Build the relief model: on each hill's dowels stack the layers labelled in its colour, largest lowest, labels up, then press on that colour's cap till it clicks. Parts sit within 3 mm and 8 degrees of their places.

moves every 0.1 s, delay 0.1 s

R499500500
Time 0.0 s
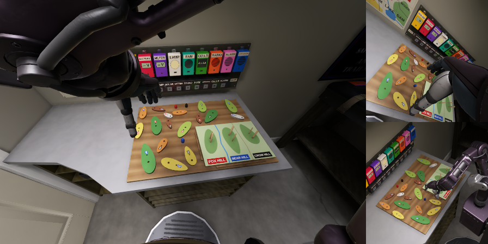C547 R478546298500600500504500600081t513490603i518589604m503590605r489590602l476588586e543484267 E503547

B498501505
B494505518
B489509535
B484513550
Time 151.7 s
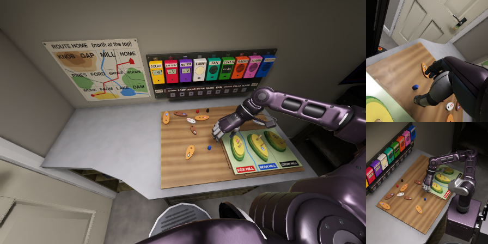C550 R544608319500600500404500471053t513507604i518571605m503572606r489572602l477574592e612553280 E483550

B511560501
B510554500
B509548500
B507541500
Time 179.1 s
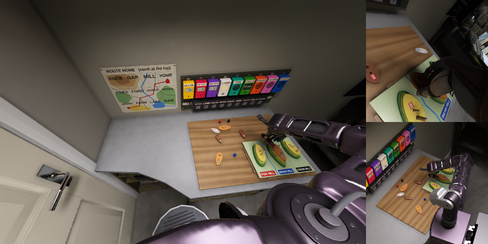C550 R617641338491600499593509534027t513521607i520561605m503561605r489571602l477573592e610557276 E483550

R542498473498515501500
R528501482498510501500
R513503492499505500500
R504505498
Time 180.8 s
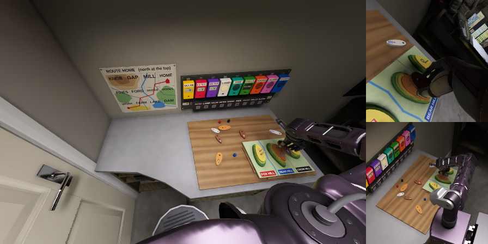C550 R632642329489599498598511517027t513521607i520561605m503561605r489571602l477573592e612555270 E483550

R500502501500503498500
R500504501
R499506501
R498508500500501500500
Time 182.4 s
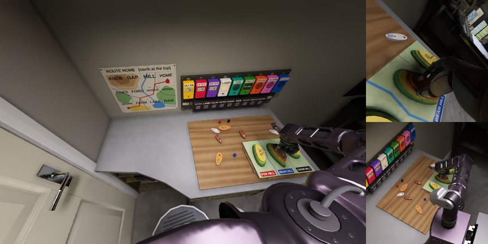C550 R633652329491600499599509513027t512521607i520561605m503561605r489571602l477573592e609559277 E483550

hold
Rt496491499i501509500m500508500
Rt496483498i500510500
Rt497480498i500510500m500508500
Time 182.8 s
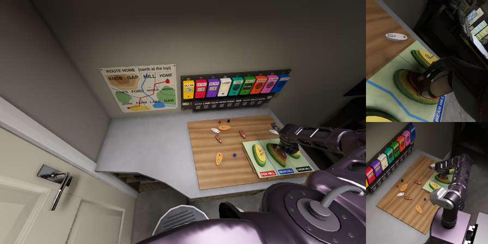C550 R632652329491600499599509513033t511519606i520565605m503565605r489571602l477573592e609559277 E483550

Rt498483497i499505500m500506500
Rt499497498i499500500m500501500
Rt500505499i498497500
Rt500508500m500498500
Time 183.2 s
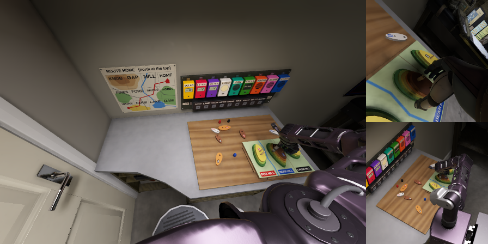C550 R633652329491600499599509513056t508503604i519571605m503571605r489571602l477573592e609559277 E483550

Ri499498501m500498501
hold
Rt500502500
hold
hold
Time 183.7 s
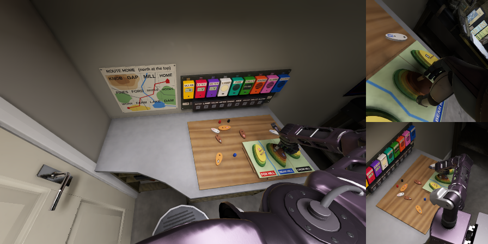C550 R633652329491600499599509513046t508510604i518569606m503568606r489571602l477573592e609559277 E483550

hold
R498487499500500497500t504503501i500498500m500499500r500497500l500497500
R498474499501500495500t505509499i500495499m500497499
R498467499501500494500t504504500i500498499m500498499
R498469499501500494500t501498500i500501500m501500500l500499500
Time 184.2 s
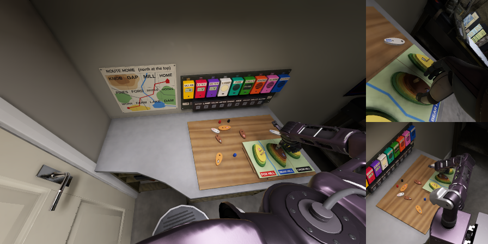C550 R632645329495600499599505513038t512515604i518565605m503567605r489568602l477570592e610557274 E483550

R498480500e502497489
R499491500500500498500m500501500e501501495
Re499502499
R499500500
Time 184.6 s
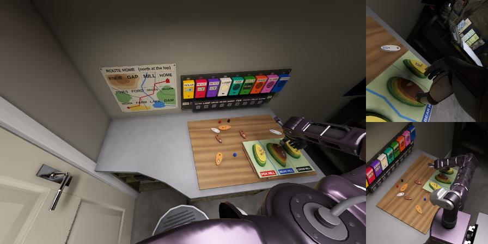C550 R632638329500600500599500514043t512512604i518567605m504567605r489568602l477569592e612555270 E483550

hold
hold
B499497500
B498488500
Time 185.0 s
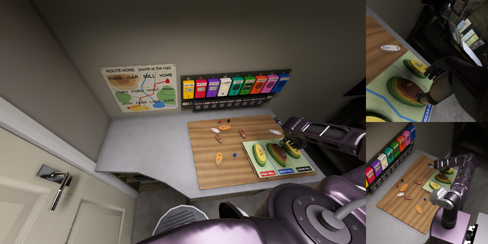C550 R632638329500600500599500514043t512512604i518567605m503567605r489568602l477569592e612555270 E483550

B495477500
B493465500
B491457500
B491453500
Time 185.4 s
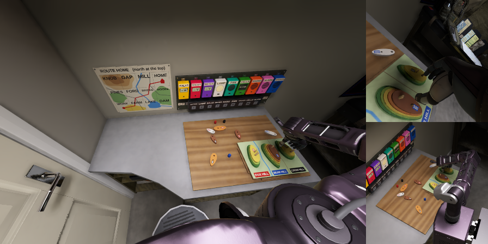C550 R633638329500600500599500514043t512512604i518567605m503567605r489568602l477569592e611555270 E483550

B490452500
B491454499
B492461499
B494471500
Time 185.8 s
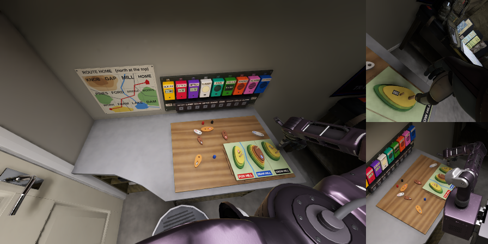C550 R632638329500600500599500514043t512512604i518567605m503567605r489568602l477569592e609555270 E483550

B496482500
hold
hold
hold
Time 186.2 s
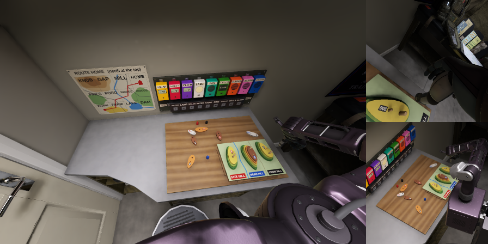C550 R631638329500600500599500514043t512512604i518567605m503567605r489568602l477569592e611555269 E483550

hold
hold
hold
hold
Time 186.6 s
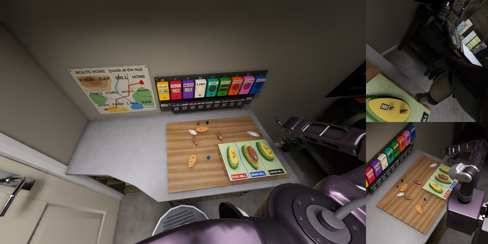C550 R632638329500600500599500514043t512512604i518567605m503567605r489568602l477569592e612555270 E483550

hold
R496500505500496500500t500502500i500499500r500497500l500498500
R494502511500491500500t501509499i500495499m500498500
R491503518500486500500t500502500i500498500r500498500
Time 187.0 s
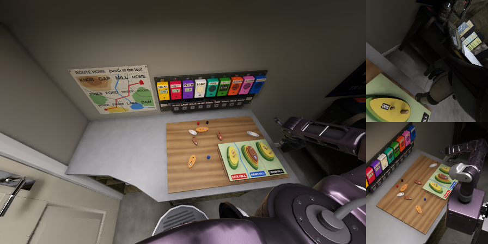C550 R632638330500600500599500517042t512513604i518567605m503567605r489566602l477568592e612555270 E483550

R490504521500483500500t501509499i500495500m500497500
R489504522500481500500t500497500i500501500m500499500
R488504522500481500500
R488504523501481500500
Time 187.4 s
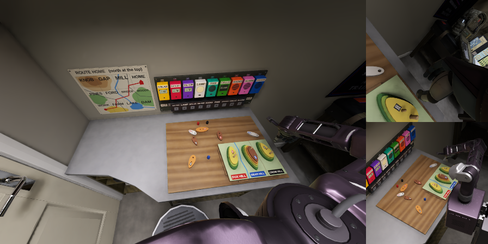C550 R628640338500600499592500540034t513518604i518564605m503565605r489565602l477567592e611556273 E483550

R488504523501481500500
R489504523500481500500
R488504523500481500500
R489504523500482500500
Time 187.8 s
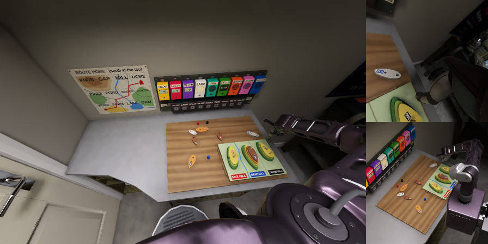C550 R624642348500600500578500562038t513514604i518565605m503565605r489565602l477567592e609558278 E483550

R489503522501482500500
R489503522501482500500
R489504522501482500500
R490504519500484500500
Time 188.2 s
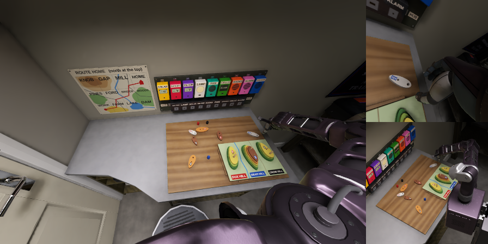C550 R620644357500600500560500580038t513514604i518565605m503565605r489565602l477567592e606560283 E483550

R491503516500487499500
R494501511501490499500
R495500507501494500500
R497500503500497500500
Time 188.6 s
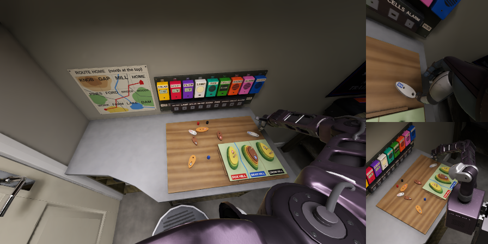C550 R617645363500600500545500589038t513514604i518565605m503565605r489565602l477567592e604562287 E483550

hold
R499499499
hold
hold
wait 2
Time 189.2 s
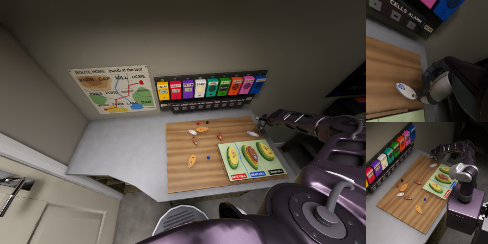C550 R617645364500600500543500590038t513514604i518565605m503565605r489565602l477567592e603562288 E483550

R499500498
hold
hold
hold
R498511499
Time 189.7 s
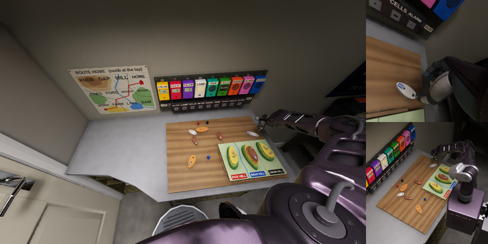C550 R617646364500600500544500590038t513514604i518565605m503565605r489565602l477567592e603562288 E483550

R499522499
R499530499e487516515
R499530499e485516516
R499528499500500500500e485518514
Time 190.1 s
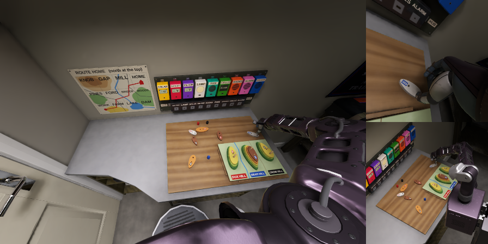C550 R617655364500600500544500590038t513514604i518565605m503565605r489565602l477567592e600566291 E483550

R499523499
R499517498
R499512499
R499507499
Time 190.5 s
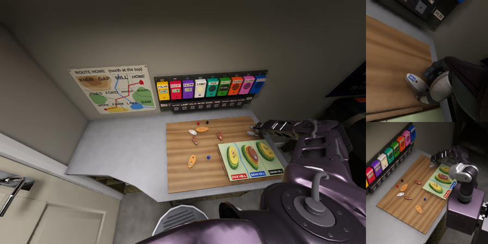C550 R617663363500600500544500590038t513514604i518565605m503565605r489565602l477567592e595572295 E483550

R498504499
R498502499
hold
R499499498
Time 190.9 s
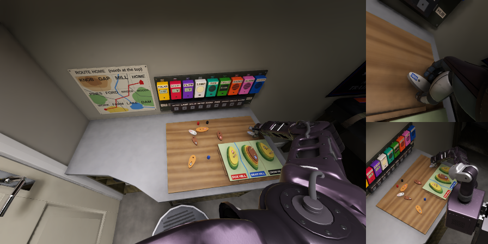C550 R617665364500600500544500590038t513514604i518565605m503565605r489565602l477567592e594575296 E483550

hold
hold
hold
Rt500504500i500496500m500496500r500495500l500495500
R499500499
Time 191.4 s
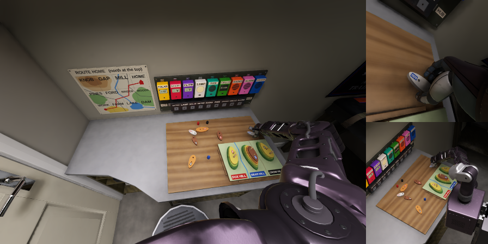C550 R617665364500600500544500590038t513514604i518565605m503565605r489565602l477567592e594575296 E483550

Ri500496500m500496500r500494500l500495500
Rt500503500i500496500m500496500r500494500l500495500
Ri500496500m500496500r500494500l500495500
Rt500503500i500496500m500496500r500494500l500495500
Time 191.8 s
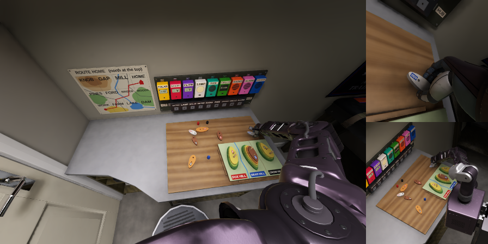C550 R617666364500600500544500590028t513519604i518559605m503559605r489557603l477560592e593575297 E483550

R498499498t500503500i500496500m500496500r500494500l500495500
Rt500498500i500496500m500496500r500494500l500495500
Rt500502500i499500500m500501500r500499499l500498500
Rt500510498i499498499m500500499r500502500
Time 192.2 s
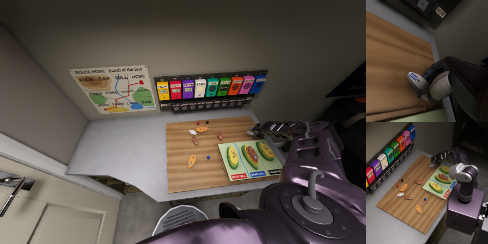C550 R617666364500600500544500590025t513518604i518556605m503555605r489551603l476554592e593575296 E483550

Rt501518496i500495499m500498499
R498494498t501517496i500492498m500496499
R498485498t501516496i500490498m500494499r500497499l500499500
R498480497500498500500i500488497m500492498r501495498l500498500
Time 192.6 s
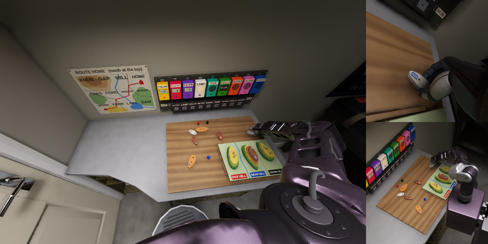C550 R617664363500600500544500590022t513522604i518557605m503557605r489554603l476554592e594574296 E483550

R497482496500495500500
R494487493500490500500t500516495m501494498
R492489489500485500500t500517495i499490497r500498500
R492489487500482500500
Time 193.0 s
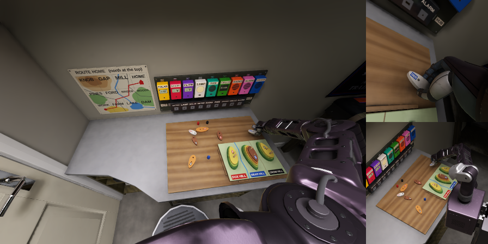C550 R616658362500600500535500594022t514521604i518556605m503555605r490551602l476552592e599569293 E483550

R492490488500483501500
R493491489500485501500
R492491489500485500500
R492490487499483500500
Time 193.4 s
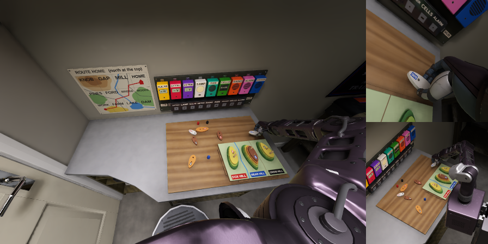C550 R614654358500600500513499599022t514521604i517556605m504555605r490551602l476552592e602562290 E483550

R490489486499480501500
R490486486500478501500
R489486487500478500500
R489487488500479500500e502493492
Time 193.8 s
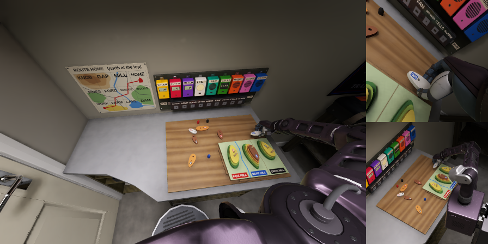C550 R611647353500600500487500599022t514521604i517556605m504555605r490551602l476552592e607560281 E483550

R490488487500479500500t499518495e501492495
R490489487501479500500
R491490488501479500500
R492490488500479500500
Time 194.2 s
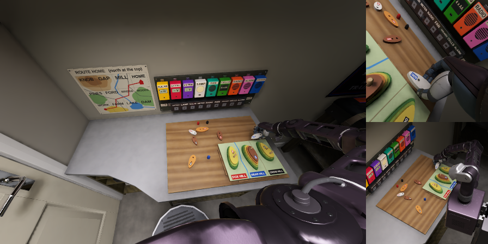C550 R607646348500600500459500591022t513521604i517556605m504555605r490552603l476552592e609560277 E483550

R492489487500479500500
R491489487500480500500
R491490487500480500500
R491491488499480500500
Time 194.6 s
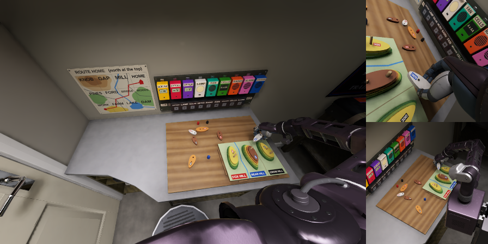C550 R604641343500600501435499576022t513521604i517556605m504555605r490552603l476552592e610558275 E483550

R492493488499480500500
R492496488500480500500
R491498487500480500500
R491499487500480500500
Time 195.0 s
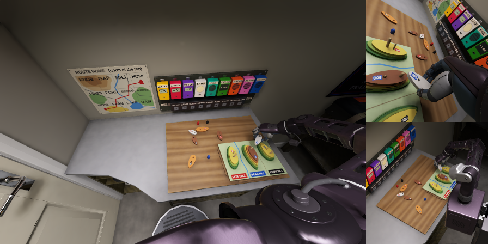C550 R602639338500600500416500555022t513521604i517556605m504555605r490552603l476552592e610557275 E483550

R491499487500480500500
R491500487500479500500
R491500487499480500500
R491500488499480500500
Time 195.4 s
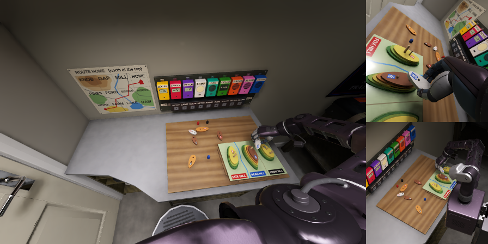C550 R598639333500600501404500529022t513521604i517556605m504555605r490552603l476552592e610557276 E483550

R492499488500480500500
R492499488500479500500
R492499487500480500500
R491500488500481500500
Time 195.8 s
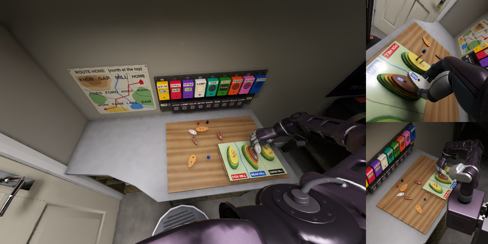C550 R596639328500600500400500501022t513521604i517556605m504555605r490552603l476552592e609558277 E483550

R493502490500486500500
R495504495499492500500
R498505497499496500500
R499505499
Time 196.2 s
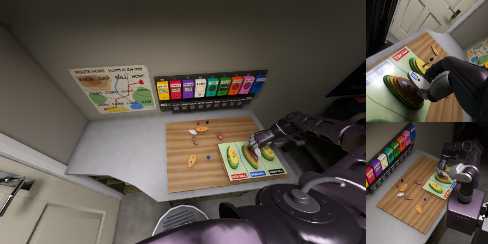C550 R593640325500600500401499483022t513521604i517556605m504555605r490552603l476552592e609559278 E483550

R499503499
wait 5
R499500500
hold
hold
R499499500
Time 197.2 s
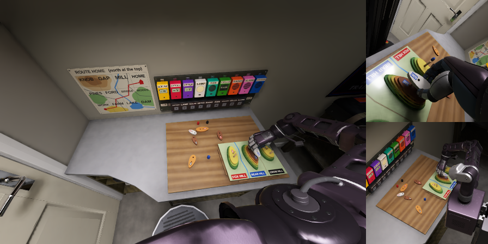C550 R594642325499600500402499483022t513521604i517556605m504555605r490552603l476552592e608560279 E483550

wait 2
R500501500501499499500
R501503500501498499500
R500505500
R499507500500499500500
R499508500
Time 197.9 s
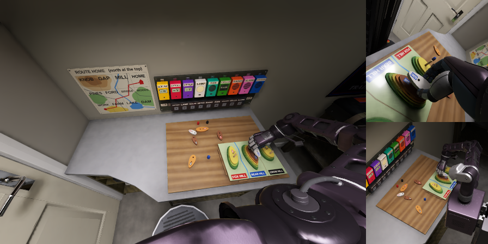C550 R594643325500600500402500481022t513521604i517556605m504555605r490552603l476552592e608561279 E483550

R499509499
R499510499
R499510499
R499506500
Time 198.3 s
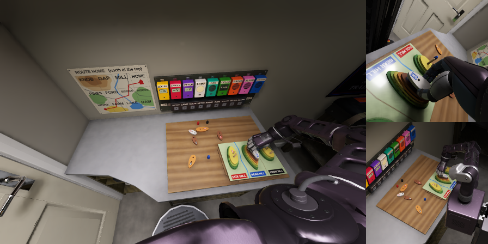C550 R594647325500600500402500481022t513521604i517556605m504555605r490552603l476552592e607563280 E483550

hold
hold
hold
R499500500t499509498i500495499m500497499r500499500
R499501500t500501500i500499500m500499500r500499500
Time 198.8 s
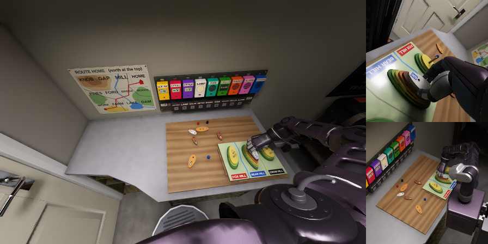C550 R594648325500600500402500481022t513521604i517556605m504555605r490552603l476552592e607564281 E483550

Rt500498500i500502500m500502500r500502500l500502500
Rt500496500i500504500m500504500r500504500l500505500
Rt500493500i500508500m500509500r500512499l499513500
R499498499t500495500m500507500r500512499l500511500
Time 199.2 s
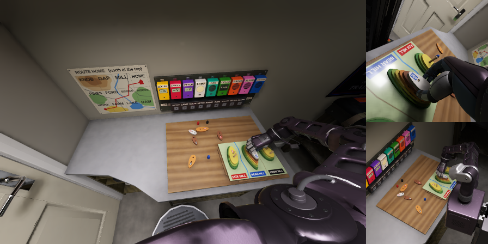C550 R594649325500600500402500481029t513517605i518559605m504559605r489555603l476556592e607564281 E483550

R499489499i500504500l501508500
R499479500t499500500r500503500
R499473499t500501500
R499475499
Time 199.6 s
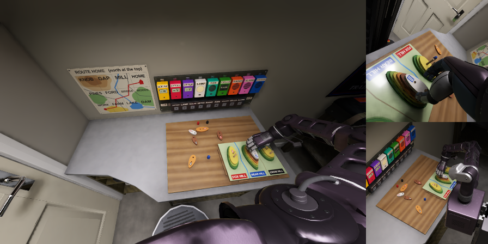C550 R594643325500600501402500481038t513514605i518564606m504564605r489565602l477566592e608562280 E483550

R499484500
R499494500
hold
hold
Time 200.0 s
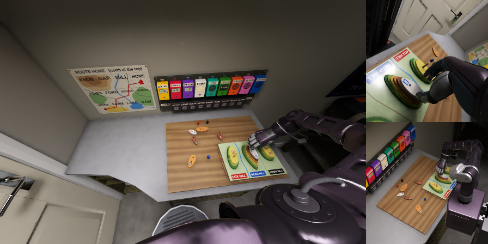C550 R594638325500600501402500481038t513514605i518564606m504564605r489565602l477566592e609558277 E483550

R499499499 B501505500
B504516500
B508530500
B511538500
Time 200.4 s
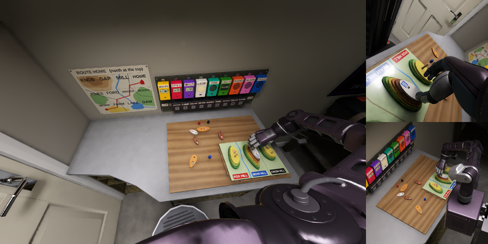C550 R593638325500600500402500481038t513514605i518564606m504564605r489565602l477566592e608558277 E483550

B510536500
R499500501 B506524500
hold
hold
